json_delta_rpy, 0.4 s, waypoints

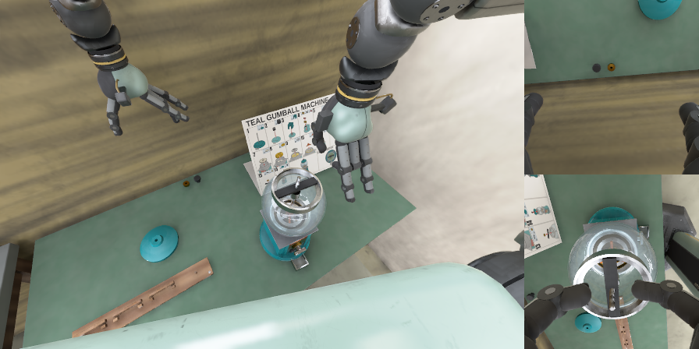R 379 -203 407, 1 0 -100, -97 -24 -1, 33, tips 0 -26 129, 23 98 133, 0 24 131, -23 100 132. L 587 214 397, -1 0 -100, -19 98 0, 126, tips 0 73 145, 23 -98 133, 0 -71 147, -23 -102 129. Base. Camera 125 -13 726, 59 -10 -80, -17 -99 0

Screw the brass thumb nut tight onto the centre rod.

{"right": {"position": {"x": -0.4, "y": -0.9, "z": 0.0}, "rotation": {"roll": 0.2, "pitch": 0.2, "yaw": 0.0}, "thumb": {"thumb_x": 0.0, "thumb_y": 0.2, "thumb_z": 0.0}, "index": {"index_x": 0.0, "index_y": 4.2, "index_z": -4.1}, "middle": {"middle_x": 0.0, "middle_y": 0.1, "middle_z": -0.1}, "ring": {"ring_x": 0.0, "ring_y": 4.4, "ring_z": -4.2}}, "left": {"position": {"x": 10.8, "y": 5.8, "z": -55.5}, "rotation": {"roll": 0.0, "pitch": -0.3, "yaw": -10.0}, "grip": 0.76, "thumb": {"thumb_x": 0.0, "thumb_y": -15.2, "thumb_z": 0.1}, "index": {"index_x": 0.0, "index_y": -4.2, "index_z": -4.1}, "middle": {"middle_x": 0.0, "middle_y": 17.6, "middle_z": 0.1}, "ring": {"ring_x": 0.0, "ring_y": -0.1, "ring_z": -0.1}}, "base": {"forward": -0.5, "left": -0.9, "turn_left": 0.0}}
